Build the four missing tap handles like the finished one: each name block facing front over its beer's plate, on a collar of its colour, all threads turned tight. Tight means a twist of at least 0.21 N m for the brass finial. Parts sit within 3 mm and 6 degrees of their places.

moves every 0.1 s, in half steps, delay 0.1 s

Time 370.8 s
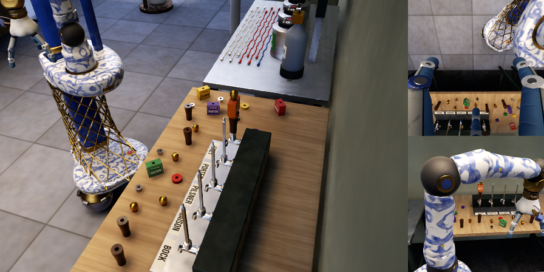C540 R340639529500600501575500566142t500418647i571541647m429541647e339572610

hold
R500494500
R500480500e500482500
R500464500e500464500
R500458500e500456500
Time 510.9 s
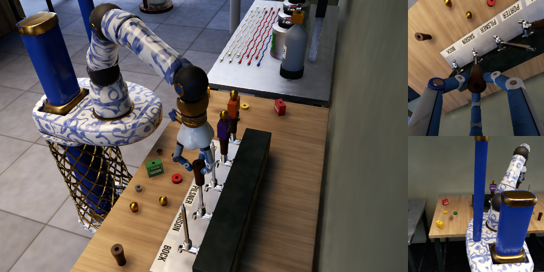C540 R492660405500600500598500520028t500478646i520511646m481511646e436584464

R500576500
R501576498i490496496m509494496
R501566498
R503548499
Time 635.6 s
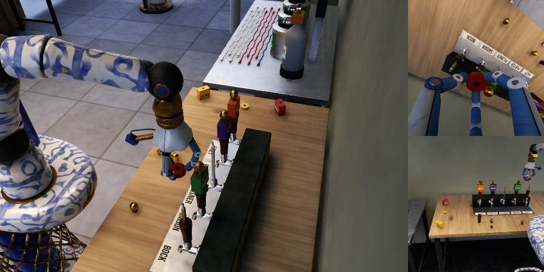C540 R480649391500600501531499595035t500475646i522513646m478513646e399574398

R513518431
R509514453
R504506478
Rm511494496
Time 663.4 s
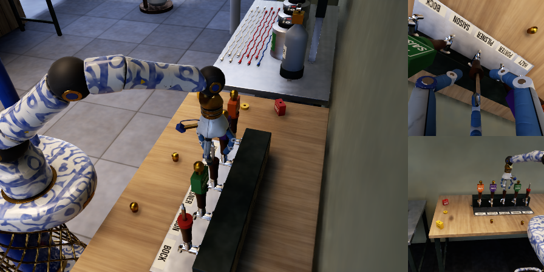C540 R502672432500600500531500595059t500463647i532519647m468519647e425592409

R477414507
R445436518
R422456525
R414466528
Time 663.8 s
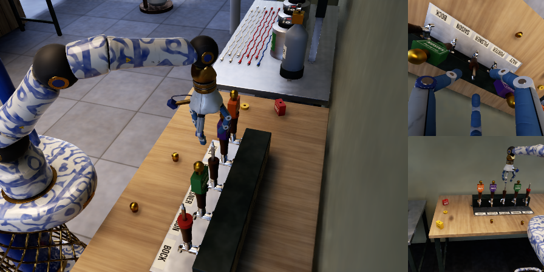C540 R496653435501600500531500595060t500462647i532519647m467519647e418584411

R425474524
R443480517
R466488511
R487496505
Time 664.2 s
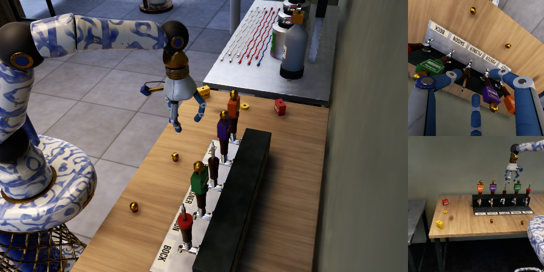C540 R480647440501600500531500595060t500462647i532519647m467519647e403573412

hold
hold
hold
R498500499
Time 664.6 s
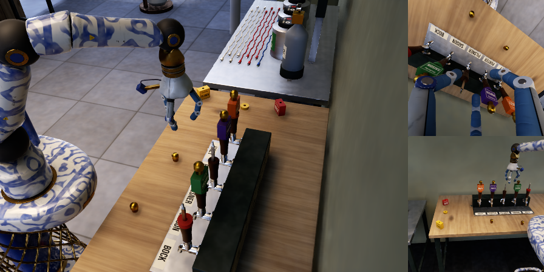C540 R478647440500600500531500595060t500462647i532519647m467519647e402572412

B500502500
B501507500
B501512500
B501516500
B502520500
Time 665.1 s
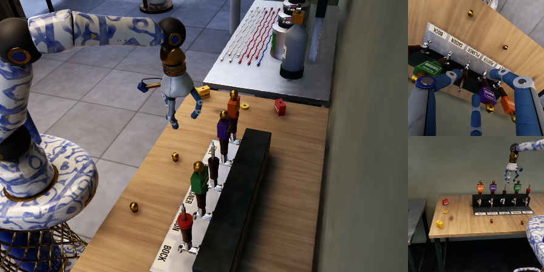C540 R479647443500600500531500595060t500462647i532519647m467519647e403572415

B503524500
B503529500
B503533500
B503536500
